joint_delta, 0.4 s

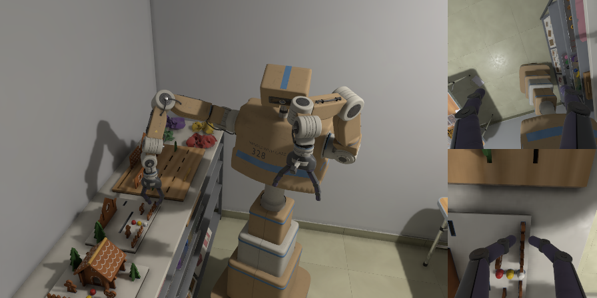R joints -52 133 15 100 -41 17 27, 365 -461 55, 0 1 -100, -29 96 1, 20, tips 0 -18 146, 0 18 146. L joints 155 -2 -145 72 -71 76 -127, 399 187 401, 0 0 -100, 0 -100 0, 126, tips 0 75 146, 0 -74 147. Torso joints 538. Base. Camera 1320 381 1094, -76 -39 -51, -47 88 3

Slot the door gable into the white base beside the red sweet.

R675435403558425519426500t500500500i500500500 B500500500
